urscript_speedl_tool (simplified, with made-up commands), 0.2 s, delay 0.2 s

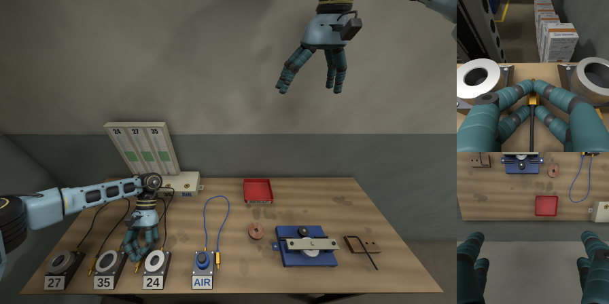R 199 125 396, 0 100 0, -100 0 -1, 112, tips 19 -66 131, 19 66 131, -19 66 131, -19 -66 131. L -277 554 149, -2 59 -81, -100 0 2, 0, tips 19 7 130, 19 -6 131, -19 -11 131, -19 10 131. Base. Camera 582, 0 66 75, 100 0 0

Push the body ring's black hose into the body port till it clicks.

right: speedl(in_tool([0.000, 0.000, 0.000, 0.00, 0.00, 0.00]), a=5)
right: rq_move(0)
right: set_thumb([0.000, 0.000, 0.000])
right: set_index([0.000, 0.000, 0.000])
right: set_middle([0.000, 0.000, 0.000])
right: set_ring([0.000, 0.000, 0.000])
left: speedl(in_tool([0.017, 0.002, -0.040, 0.00, -0.26, 0.01]), a=5)
left: rq_move(255)
left: set_thumb([0.000, 0.000, 0.000])
left: set_index([0.000, 0.000, 0.000])
left: set_middle([0.000, 0.000, 0.000])
left: set_ring([0.000, 0.000, 0.000])
set_base([0.000, 0.000, 0.00])
